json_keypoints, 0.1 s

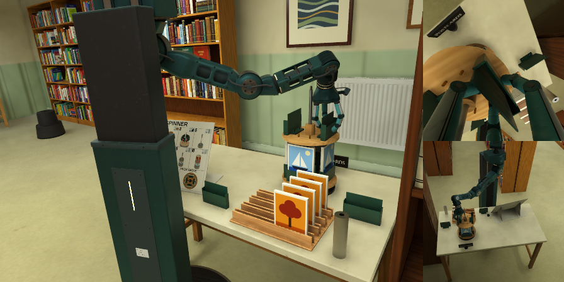R 281 -561 976, -9 -7 -99, -99 -12 10, 16, tips 0 -12 150, 21 12 153, -11 6 149. Base. Camera -884 -548 1333, 88 34 -32, 33 -94 -8
{"arm": {"points": [291.9, -552.2, 1095.6, 299.0, -559.0, 974.7, 263.6, -563.1, 978.1], "thumb": [0.0, -12.5, 149.8], "index": [20.7, 12.0, 153.3], "middle": [-10.6, 6.1, 149.4]}, "base": [0.0, 0.0, 0.000]}

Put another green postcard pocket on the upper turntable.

{"arm": {"points": [291.8, -551.6, 1095.7, 302.6, -558.4, 974.5, 260.0, -563.4, 978.6], "thumb": [0.0, -26.0, 151.8], "index": [21.3, 12.5, 151.3], "middle": [-21.6, 12.6, 151.4]}}
